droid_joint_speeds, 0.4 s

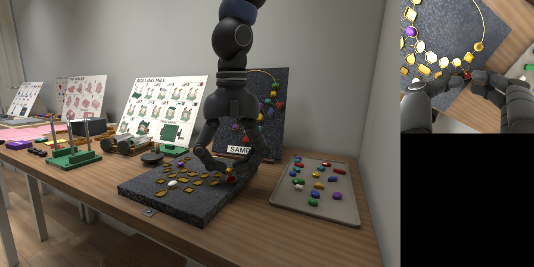R joints -13 99 -96 115 20 -16 -155, -59 -693 47, -1 0 -100, -51 -86 1, 13, tips 0 -18 159, 15 17 160, -15 17 160. Torso joints 946. Base. Camera -388 -424 228, 84 -50 -23, -51 -86 -1

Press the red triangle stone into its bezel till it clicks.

[0.01, -0.03, 0.04, -0.02, -0.16, -0.24, 0.05, 0.91, 0.000, 0.000, 0.000, 0.000, 0.000, 0.000, 0.000, 0.000, 0.000, 0.000, 0.000, 0.000, 0.000]
